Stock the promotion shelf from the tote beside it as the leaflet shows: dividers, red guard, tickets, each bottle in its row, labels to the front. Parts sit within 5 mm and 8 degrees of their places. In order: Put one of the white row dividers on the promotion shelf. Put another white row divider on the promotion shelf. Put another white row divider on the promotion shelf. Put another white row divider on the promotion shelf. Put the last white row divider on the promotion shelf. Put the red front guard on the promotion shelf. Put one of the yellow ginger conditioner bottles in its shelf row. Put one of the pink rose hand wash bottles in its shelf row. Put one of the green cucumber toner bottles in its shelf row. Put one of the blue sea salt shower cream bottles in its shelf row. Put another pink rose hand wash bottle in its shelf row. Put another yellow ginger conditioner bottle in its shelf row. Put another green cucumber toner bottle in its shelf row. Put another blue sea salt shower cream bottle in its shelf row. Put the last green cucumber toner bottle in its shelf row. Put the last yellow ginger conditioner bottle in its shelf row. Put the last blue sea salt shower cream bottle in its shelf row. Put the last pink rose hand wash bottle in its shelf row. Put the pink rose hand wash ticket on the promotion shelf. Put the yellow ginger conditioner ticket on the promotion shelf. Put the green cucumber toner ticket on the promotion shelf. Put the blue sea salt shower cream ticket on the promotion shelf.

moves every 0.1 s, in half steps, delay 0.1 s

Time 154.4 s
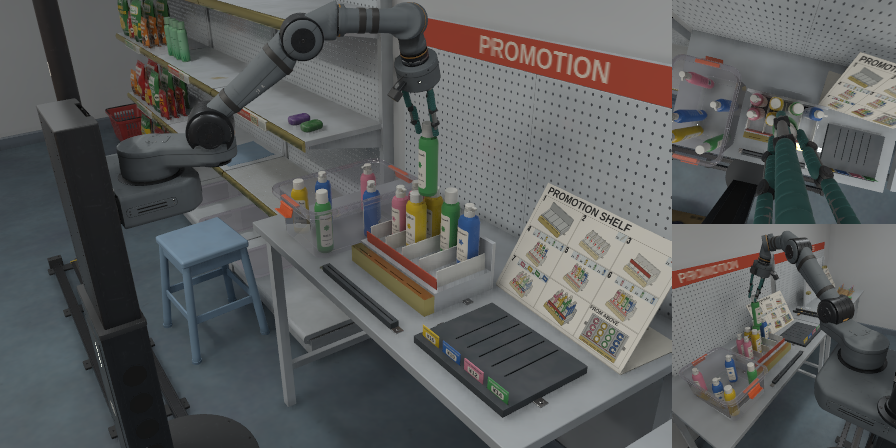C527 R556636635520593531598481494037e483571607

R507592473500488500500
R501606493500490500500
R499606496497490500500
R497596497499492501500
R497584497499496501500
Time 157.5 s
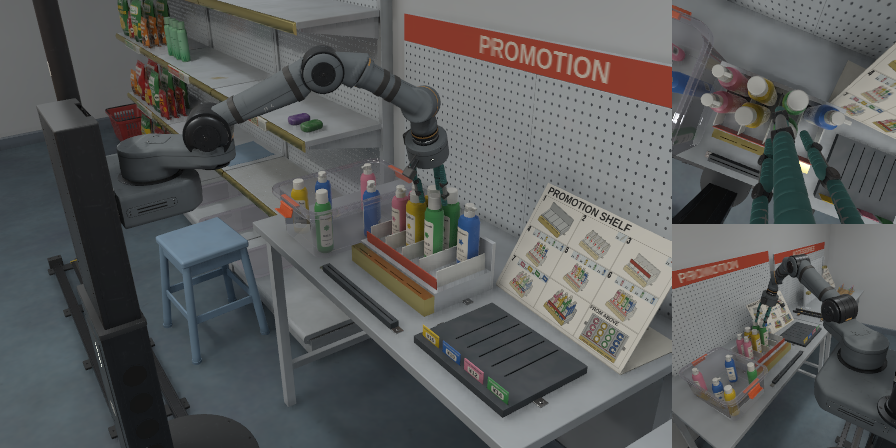C527 R558674632517592534598480505053e490583604

R474450547496528510500
R458492577493550513497
R450520591490566516500
R450526585489574514500
R454528578489578511500
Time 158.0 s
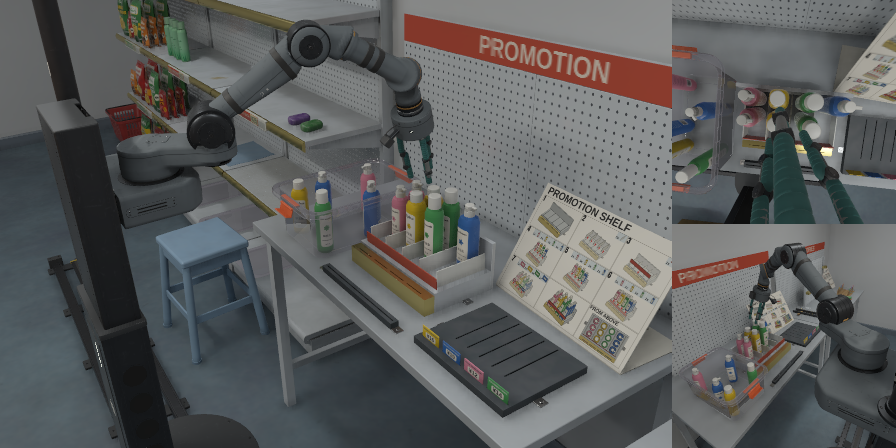C527 R549668648519596522593489466050e482572623

R456528577490578507500
R456528577492578503500
R456528580492580500500e473514599
R454528578491580497500
R456528577493580493500
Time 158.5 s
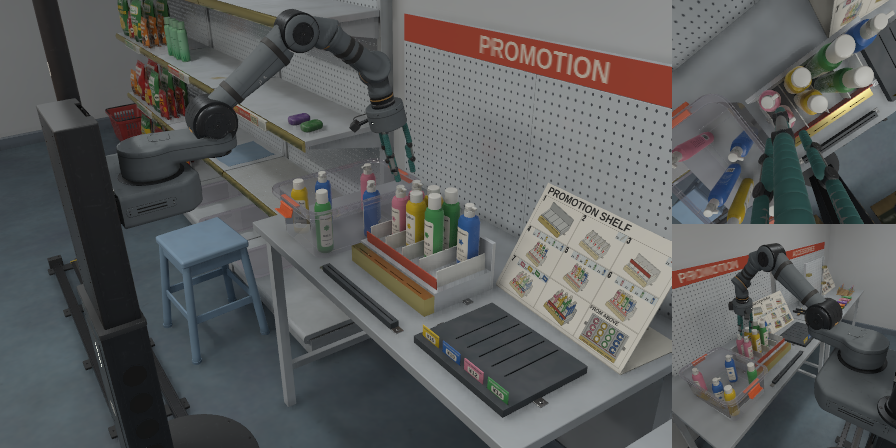C527 R536676671523597496540487409050e475574650

R456528577493578487500
R456528580493576485500
R454526578494564483500
R456526574497548486500
R465522558498528490500
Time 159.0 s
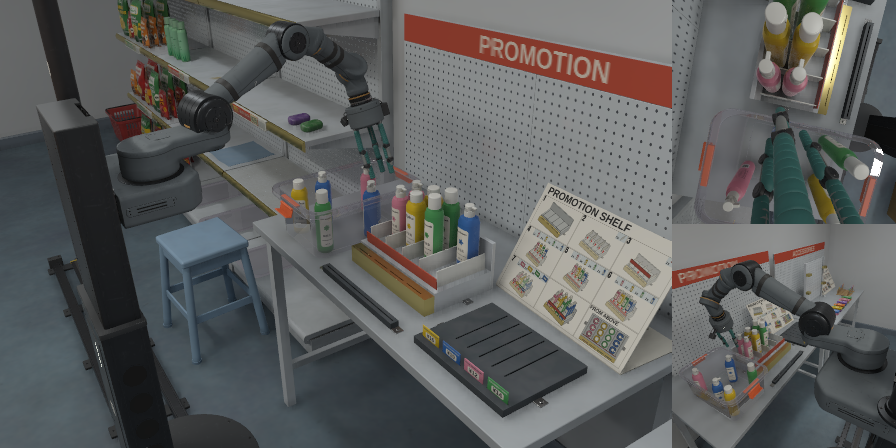C527 R525683690526594477481481404050e466587675

R478514540
R490506519500502500500
R497502506
hold
hold
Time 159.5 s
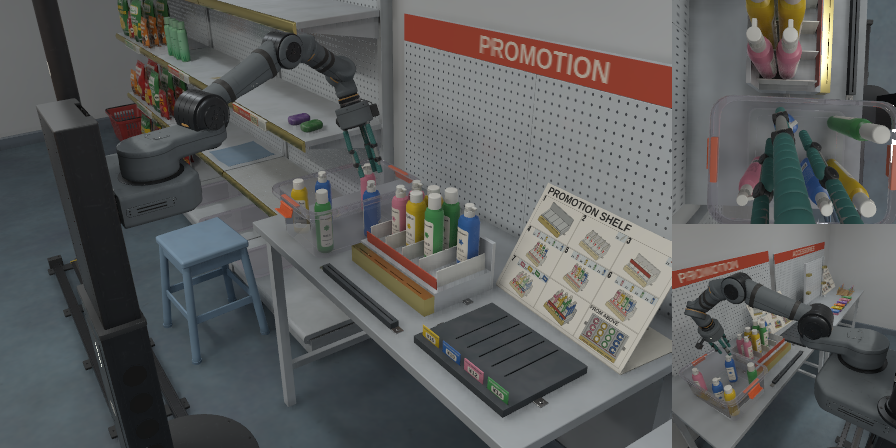C527 R521685697526593474472481406050e464591680

R499514499
R494526497500500500497
R497536497
R499540499500500500497
R500536500
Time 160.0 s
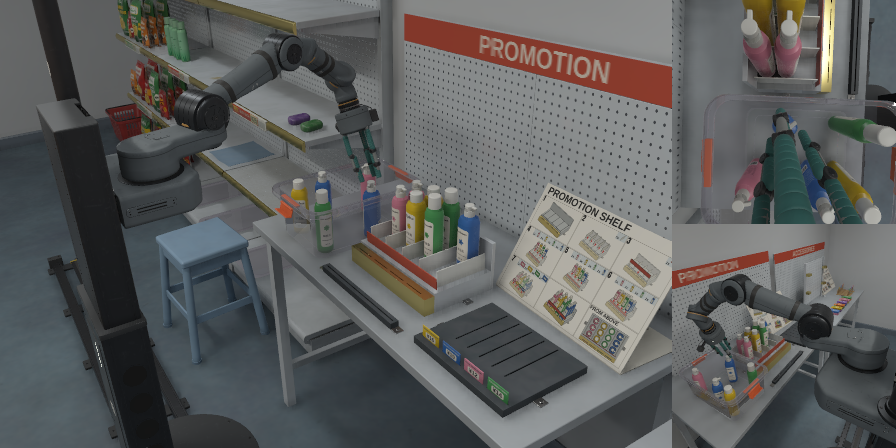C527 R520691697526593474472481406046e465594681

R500526500
R500514500
hold
hold
hold
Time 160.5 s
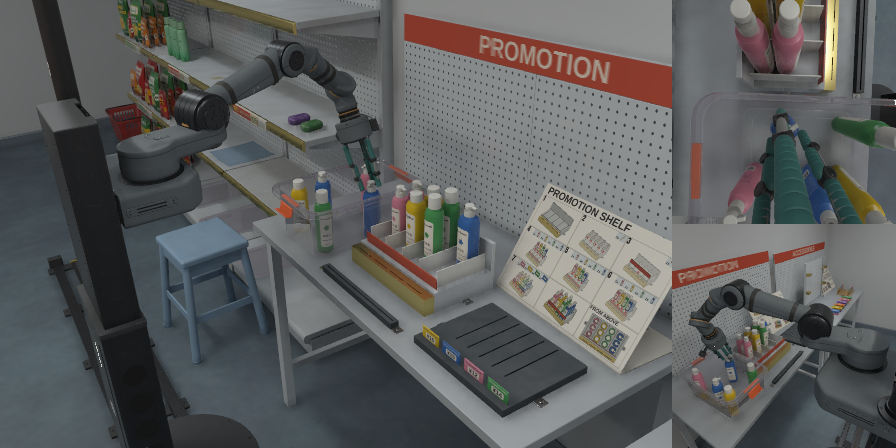C527 R520696697526593474472481406045e465597681

R500500500500500500460
R500502500500500500460
R500502500500500500460
R500500500500500500460
R500500500
hold
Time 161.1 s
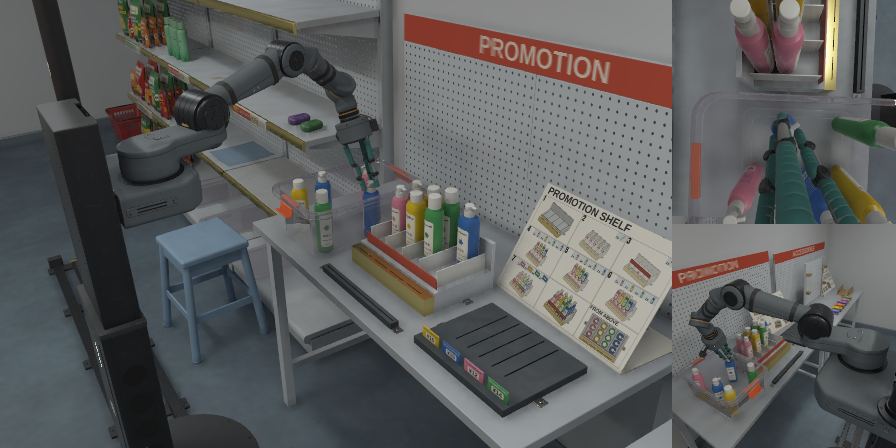C527 R520696697526593474472481406031e465597681

hold
hold
R500480500
R499456499
R493426496
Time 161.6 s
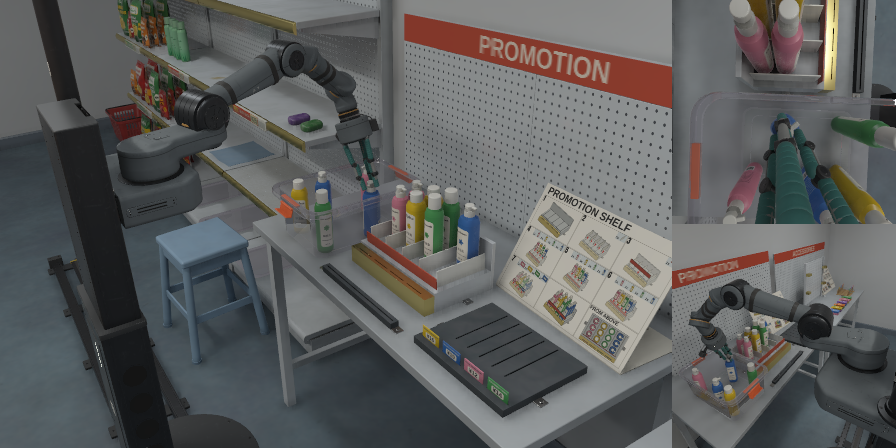C527 R521694697526593474472481406030e465594681

R489406492499498499500
R483394489499488499500
R479392485500480500500
R474392481500470500500
R469396475499462501500
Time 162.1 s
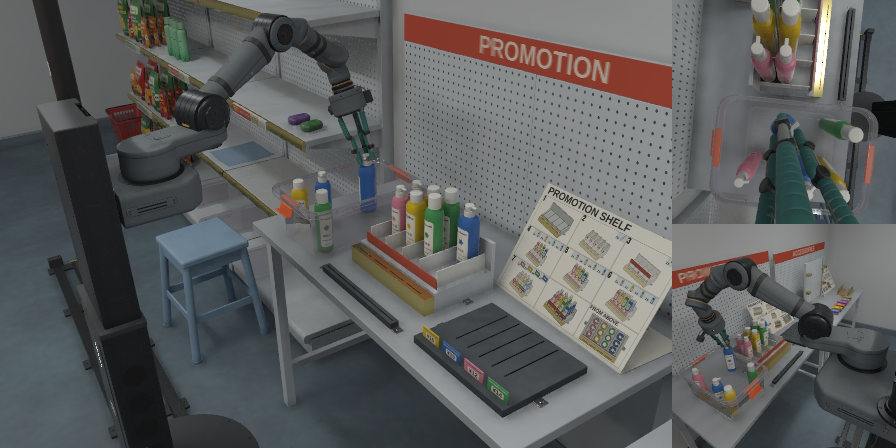C527 R516668694529593477483482403030e456571672

R450420460499458501500
R441448443499458501500
R469476420497458500500
R512492405496460501500
R546502402497460503500
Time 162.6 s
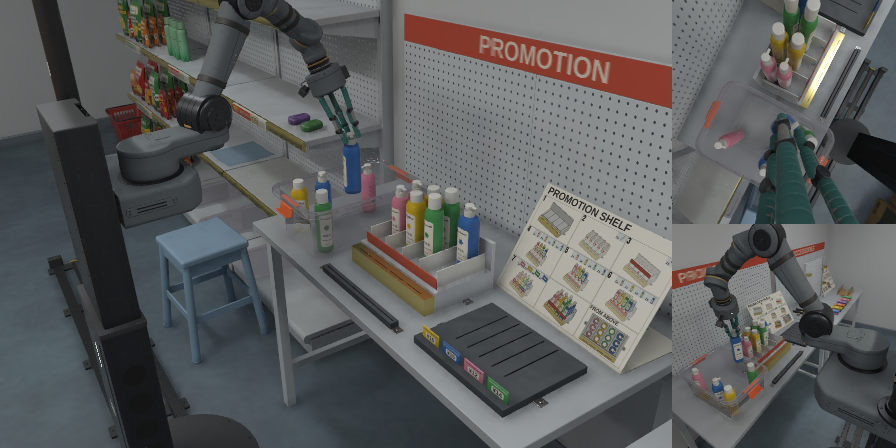C527 R507653679537592490522481404030e444552650

R561502406499460501500
R563504407499462501500
R560508410499464501500
R561514412499474499500
R564516409499484499500
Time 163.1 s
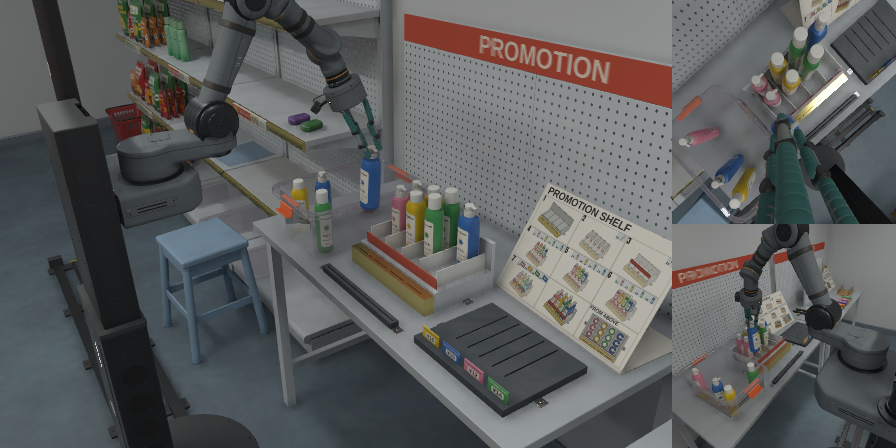C527 R522655654537593503554481418030e455552629

R563516410
R561518409
R560518407
R561518406
R563516410
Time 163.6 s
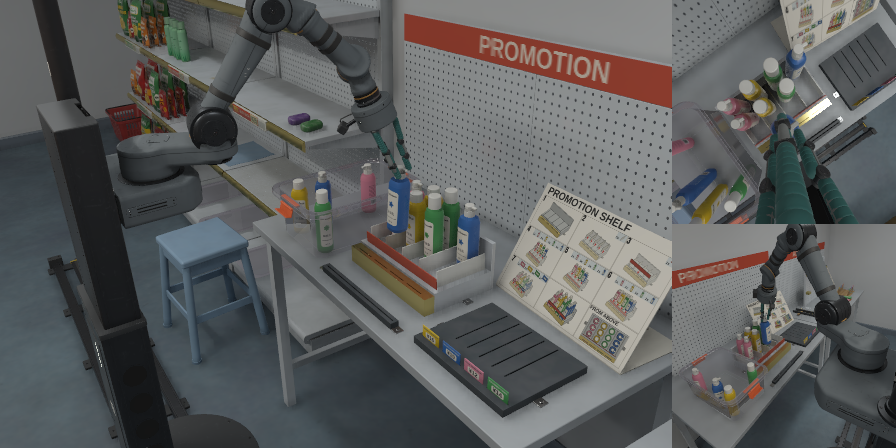C527 R539661629536593504558481420030e468558613

R567518414500500497500
R578518437
R590520462
R585532491
R567542506
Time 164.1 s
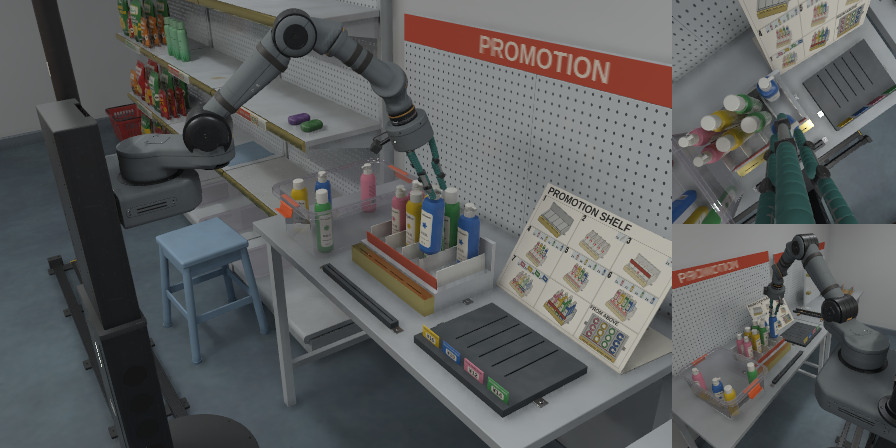C527 R560667612536593505558482420030e484572605

R537542508
R511534506
R500518503
hold
hold
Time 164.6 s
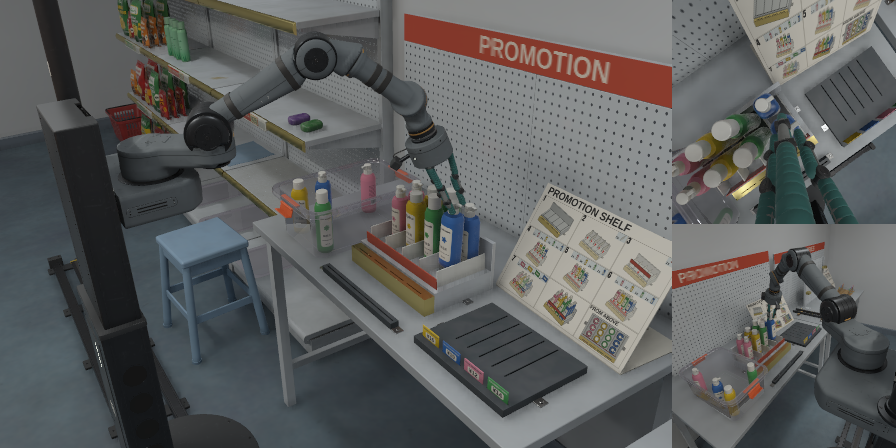C527 R567676613537593504557481420030e488579606

hold
hold
R497506503500504497500
R497516509500508494500
R497524511499508496500
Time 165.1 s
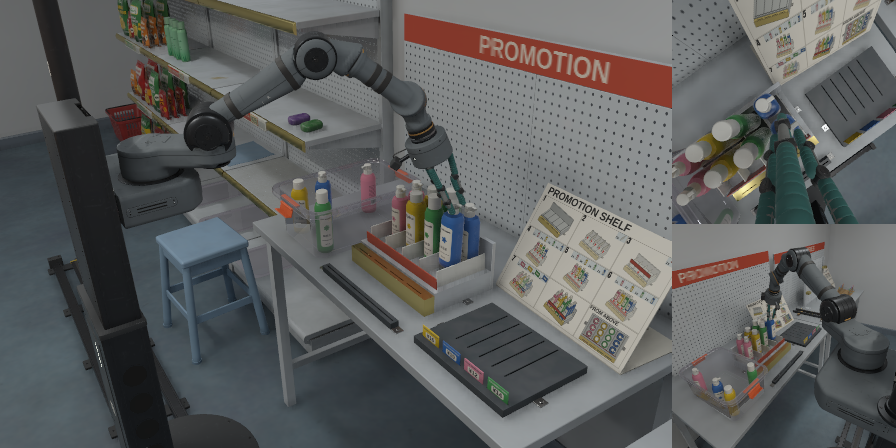C527 R567678613539592504555480419030e488579607

R500526508500506497500
R500524506
R500520500500502500500
hold
R497504500
